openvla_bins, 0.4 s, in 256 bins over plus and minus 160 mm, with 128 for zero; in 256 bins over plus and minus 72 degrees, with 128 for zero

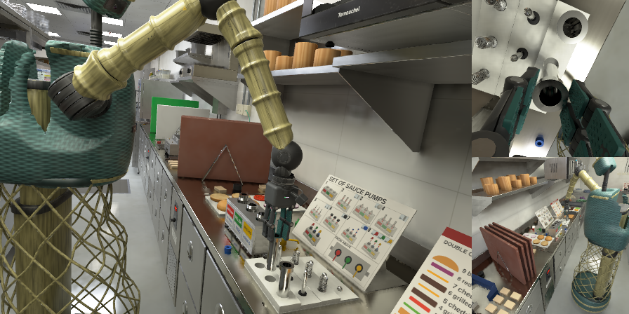R 117 221 895, -11 98 19, -90 -1 -44, 38. Base. Camera 544, 11 -98 -19

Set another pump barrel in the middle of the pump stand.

116 69 164 128 128 128 65 128 128 128
